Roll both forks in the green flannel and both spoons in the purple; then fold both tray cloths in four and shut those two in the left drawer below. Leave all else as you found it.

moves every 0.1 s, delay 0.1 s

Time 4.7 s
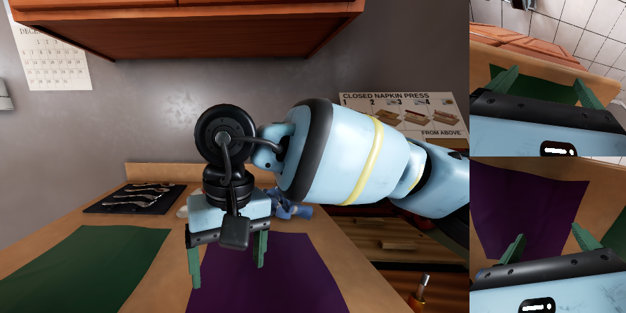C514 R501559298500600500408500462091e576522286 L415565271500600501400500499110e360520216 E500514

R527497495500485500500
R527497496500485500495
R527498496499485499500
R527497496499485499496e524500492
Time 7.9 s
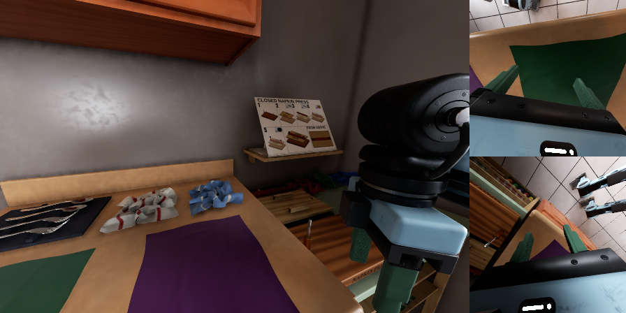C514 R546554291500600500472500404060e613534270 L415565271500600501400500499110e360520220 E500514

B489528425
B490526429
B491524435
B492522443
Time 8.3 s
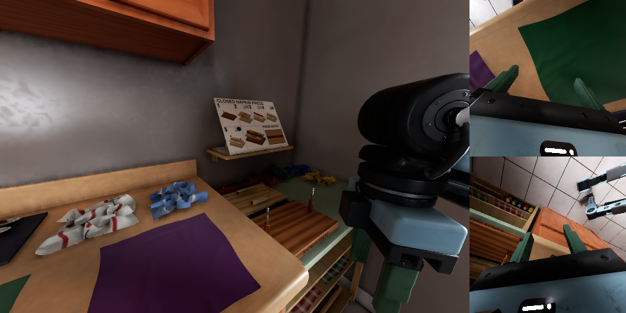C514 R546554291500600500472500404060e613534271 L415565271500600501400500499110e360520219 E500514

B493518451
B494515460
B495511470
B497507481
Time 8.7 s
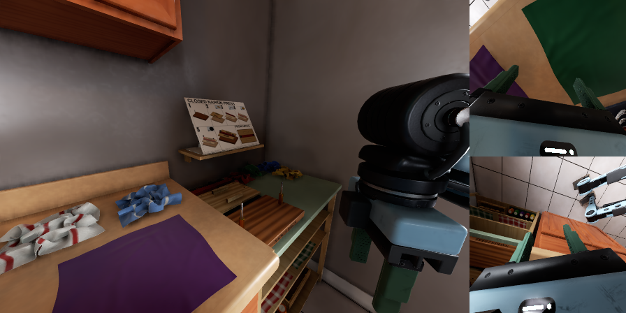C514 R546554291500600500472500404060e613534273 L415565271500600501400500499110e360520217 E500514

hold
hold
hold
hold
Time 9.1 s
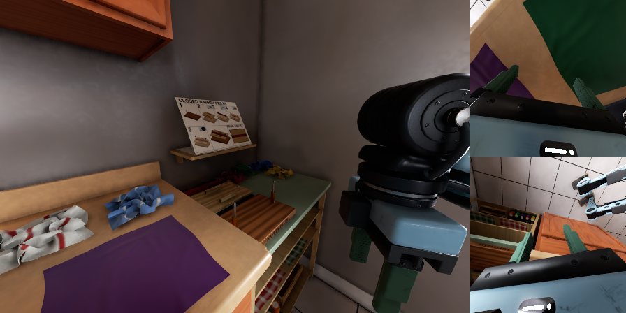C514 R546554291500600500472500404060e612534274 L415565271500600501400500499110e360520216 E500514

hold
hold
hold
E505502
E525508
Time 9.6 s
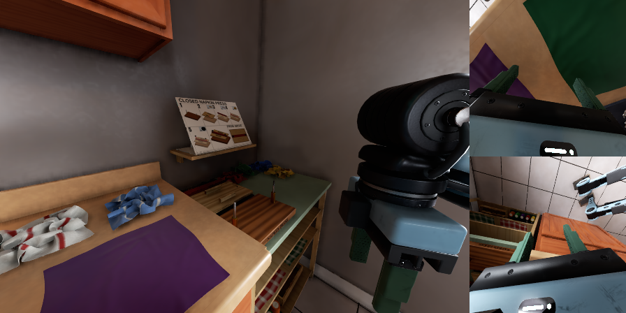C514 R546554291500600500471500404060e613534273 L416565271500600501400500500110e360520217 E500514

E555517
E589527
E617536
E637542
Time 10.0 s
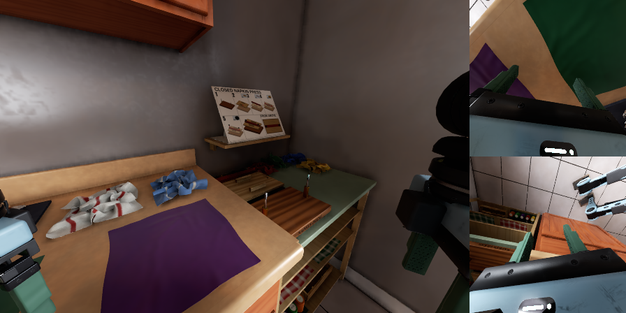C519 R564551274500600500443500418060e622532236 L434562295500600501405500531110e364518261 E518520

E646544
E642543
E626538
E598530
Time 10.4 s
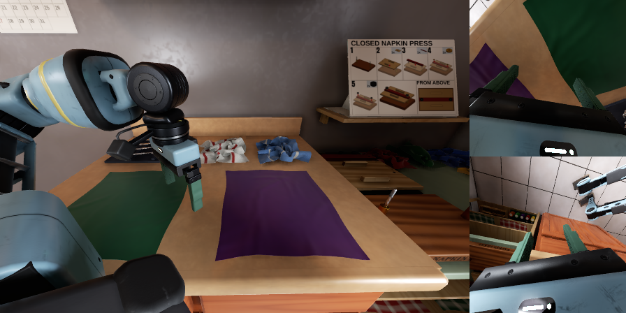C530 R580547230500600500406500465060e606528166 L485558322500600501440500580110e409514333 E553530

E563520
hold
hold
hold
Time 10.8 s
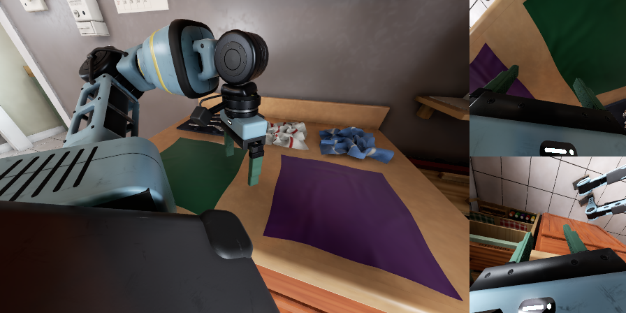C534 R578546213500600500401500486060e590526145 L506557324501600501458500591110e433512351 E566534

hold
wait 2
L497500507500502500497
L494499515500503500490
L491499524500506500500
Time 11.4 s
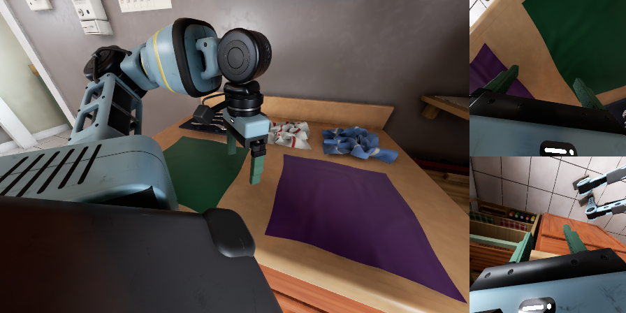C534 R578546213500600500401500487060e590526145 L505556326500600501460500592102e432516353 E566534

L488499530500509500493
L486499534500510500500
L486498534500510500492
L490498527500507501500
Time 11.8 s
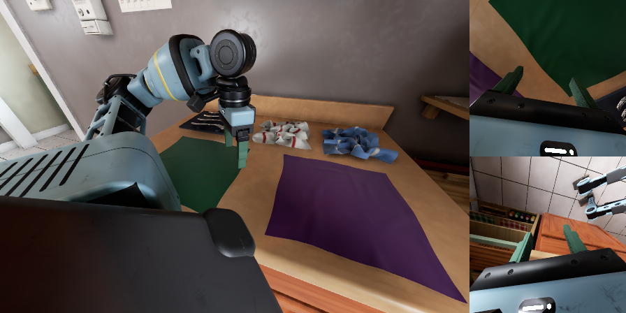C534 R578546213500600500401500487060e590526145 L500556339501600500472500596087e430534356 E566534

L494499518501505501500
L496499512501504500500
L496499511501504500500
L495499512500504500500
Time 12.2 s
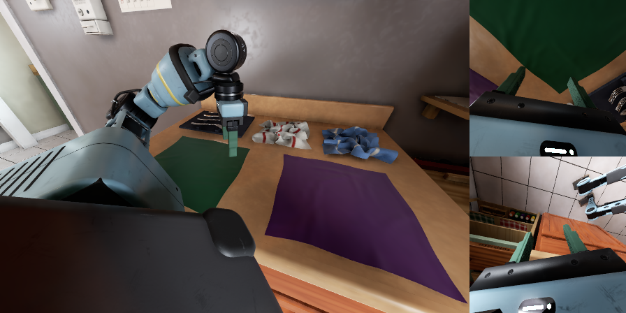C534 R578546213500600500401500487060e590526145 L497555346500600500479500598085e429537356 E566534

L495499513500503500492
L492499520500505500500
L488499530500508500488e478473484
L484498537499510500500e478471482
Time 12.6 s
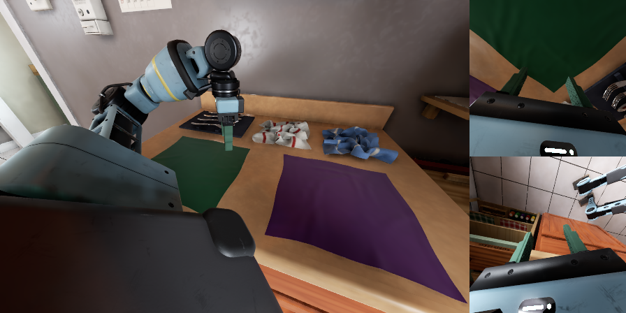C534 R578546213500600500401500487060e590526145 L494555355500600500486500599071e421528351 E566534

L484498538499510500492e484474484
L485498538500510500500e490477487
L485498538500510500493e494478489
L484499539500510499500e498480491
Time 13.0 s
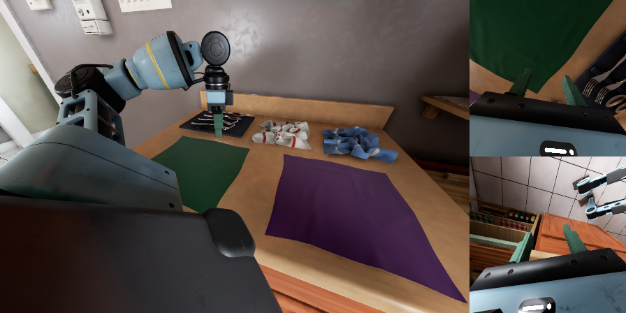C534 R578546213500600500401500487060e590526145 L486554371500600499501501600055e417518346 E566535

L484499539500510499492e502486495
L485498538501510500500e505494500
L486498537501510500493e508494502
L486498536500510500500e509495503
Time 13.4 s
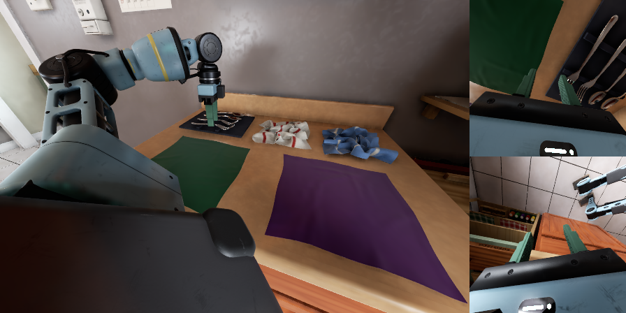C534 R578546213500600500401500487060e590526145 L479552388500600500516500599040e418514345 E566535

L486498534500510500497e510500506
L489499528500508500500e509504507
L492500521500505500500e508504506
L495500513501503500500
